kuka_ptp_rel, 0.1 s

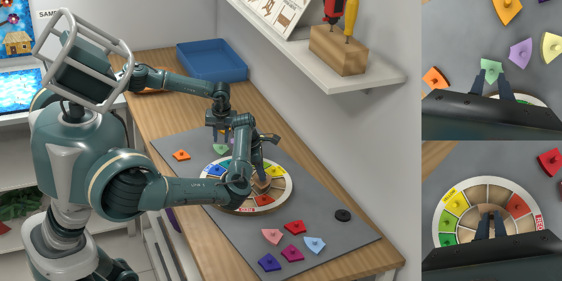R joints 69 10 -68 68 -136 99 84, 593 -86 77, 26 -22 -94, -58 -82 3, 11. L joints 89 21 -103 57 -92 77 88, 615 190 63, 9 11 -99, 78 -63 0, 28. Torso joints 368. Base. Camera -363 -1215 1179, 46 70 -55, 84 -55 1

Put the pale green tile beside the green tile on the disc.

R: GRIP(0.2)
L: PTP_REL {A1 0.04, A2 0.13, A3 -0.01, A4 0.24, A5 -0.02, A6 0.01, A7 0.11}
